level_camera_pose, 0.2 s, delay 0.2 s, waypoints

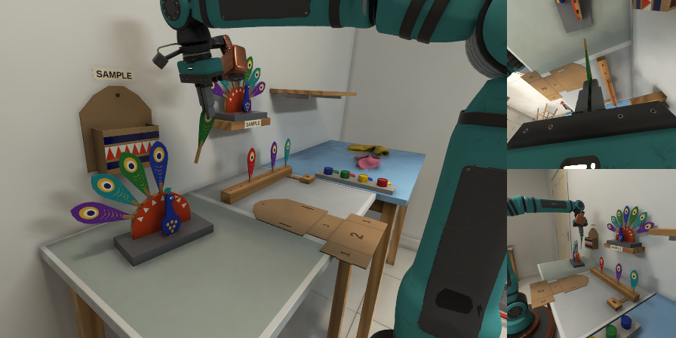R -107 62 664, 17 97 20, -73 -1 68, 3. Camera 1150, 1 29 96, 100 -4 0
R473515416517597520427499568003

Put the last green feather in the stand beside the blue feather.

R463525405515598515428500569000
